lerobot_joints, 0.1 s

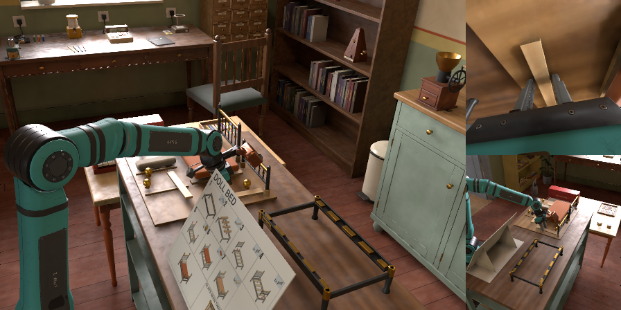R joints -18 3 110 -14 50 39, 710 172 25, 33 -8 -94, 23 97 0, 35. Base. Camera 13 -867 889, 49 72 -49, 83 -55 3
{"j1.pos": -18.3, "j2.pos": 3.3, "j3.pos": 109.7, "j4.pos": -13.7, "j5.pos": 50.3, "j6.pos": 39.1, "grip.pos": 31, "forward.pos": 0.0, "left.pos": 0.0, "turn_left.pos": 0.0}

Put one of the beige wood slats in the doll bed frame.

{"j1.pos": -18.3, "j2.pos": 3.4, "j3.pos": 109.7, "j4.pos": -13.7, "j5.pos": 50.4, "j6.pos": 39.1, "grip.pos": 0, "forward.pos": 0.0, "left.pos": 0.1, "turn_left.pos": 0.0}
